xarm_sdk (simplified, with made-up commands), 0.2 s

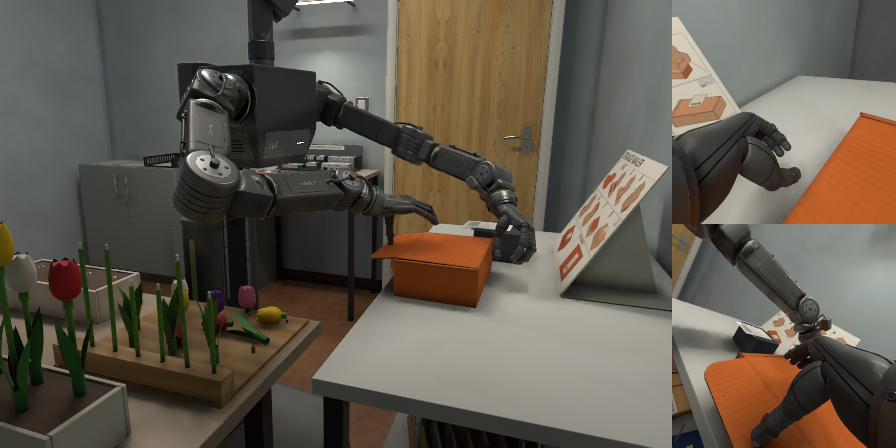R 457 -9 153, 24 46 -86, 69 54 48, 81, tips 13 -15 102, 18 89 104, 3 89 106, -10 90 102, -24 88 86. L 663 -5 121, -12 -49 -87, -94 34 -6, 24, tips 13 -21 104, 17 -58 105, 3 -58 105, -10 -58 102, -24 -61 92. Base. Camera 819 -1019 413, -47 85 -23, 88 48 0
right.set_servo_cartesian([457.1, -9.1, 153.4, 150.8, -10.7, 134.1])
right.set_gripper_position(850)
right.move_thumb(13.2, -14.6, 101.8)
right.move_index(17.6, 88.8, 104.3)
right.move_middle(3.5, 89.3, 105.5)
right.move_ring(-10.4, 90.1, 102.4)
right.move_little(-23.7, 88.1, 85.6)
left.set_servo_cartesian([662.8, -5.2, 120.6, -176.0, -29.8, -112.0])
left.set_gripper_position(251)
left.move_thumb(13.0, -21.5, 104.4)
left.move_index(17.4, -57.7, 105.0)
left.move_middle(3.3, -58.0, 105.2)
left.move_ring(-10.4, -58.2, 102.1)
left.move_little(-23.5, -60.7, 92.0)
base.move(0.0, 0.0, 0.0)

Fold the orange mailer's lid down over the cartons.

right.set_servo_cartesian([450.6, -6.3, 143.8, 143.6, -10.2, 143.4])
right.move_thumb(12.2, -8.6, 103.8)
right.move_index(17.5, 88.8, 104.6)
right.move_middle(3.5, 89.5, 105.5)
right.move_ring(-10.4, 90.0, 102.5)
right.move_little(-23.8, 88.2, 85.7)
left.set_servo_cartesian([656.7, -8.9, 115.7, -175.5, -29.9, -112.3])
left.set_gripper_position(262)
left.move_thumb(13.1, -20.8, 104.6)
left.move_index(17.4, -58.2, 105.0)
left.move_middle(3.0, -58.4, 105.2)
left.move_little(-23.5, -60.6, 92.0)
